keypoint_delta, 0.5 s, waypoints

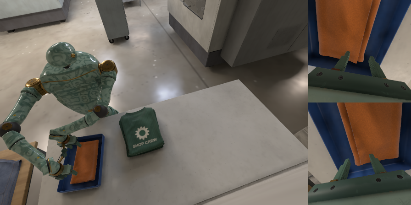R -612 985 197, 5 100 0, 99 -5 14, 56. L -643 984 383, 4 100 0, -99 4 -15, 56. Base. Camera 1853, -6 79 61, 100 7 0

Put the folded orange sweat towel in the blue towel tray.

R497453502497502499513498502 L503454501496502499513498502 B500500500
